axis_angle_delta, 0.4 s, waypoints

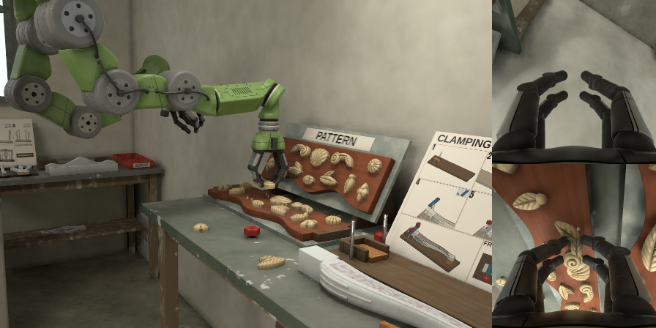R 638 -111 79, -1 -1 -100, 98 -18 -1, 15, tips 17 -14 145, 18 17 146, -18 21 146, -18 -25 146. L 587 300 205, 59 12 -80, -37 92 -13, 19, tips 19 17 147, 18 -18 147, -18 -18 147, -18 17 147. Base. Camera -111 -1268 371, 50 85 -17, 87 -50 2

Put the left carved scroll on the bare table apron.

right position: 0.8 1.4 -0.9; rotation: 0.38 -0.82 -0.43 0.9; gripper: 0.0; thumb: 0.1 0.8 -0.3; index: -0.1 -1.5 -0.6; middle: 0.0 -1.6 -0.5; ring: 0.0 1.9 -0.6
left position: 0.0 -0.1 0.0; rotation: 0.60 -0.79 -0.13 0.2; gripper: 2.0; thumb: 0.0 0.1 0.0; index: 0.0 0.0 0.0; middle: 0.0 0.0 0.0; ring: 0.0 0.0 0.0
base: 0.1 0.0 0.0
